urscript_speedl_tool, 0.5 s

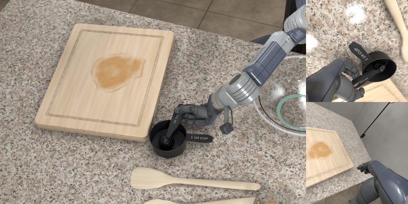R -179 1008 1338, 0 100 0, -93 0 -36, 96, tips 15 -12 123, 21 106 124, 4 106 125, -13 107 122, -28 104 102. L -47 1205 855, -94 23 24, -26 -96 -8, 29, tips 15 -22 124, 21 -68 126, 4 -65 125, -12 -93 122, -26 -82 108. Camera 1264, -9 80 60, 99 11 0

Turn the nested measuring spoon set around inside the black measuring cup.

speedl(in_tool([0.000, 0.000, 0.000, 0.00, 0.00, 0.00]), a=5) # right
rq_move(0) # right
set_thumb([0.000, 0.000, 0.000]) # right
set_index([0.000, 0.000, 0.000]) # right
set_middle([0.000, 0.000, 0.000]) # right
set_ring([0.000, 0.000, 0.000]) # right
set_little([0.000, 0.000, 0.000]) # right
speedl(in_tool([0.015, -0.006, -0.037, 0.00, 0.00, 0.00]), a=5) # left
rq_move(163) # left
set_thumb([0.000, 0.000, 0.000]) # left
set_index([0.000, 0.000, 0.000]) # left
set_middle([0.000, 0.000, 0.000]) # left
set_ring([0.000, 0.000, 0.000]) # left
set_little([-0.002, -0.014, 0.001]) # left
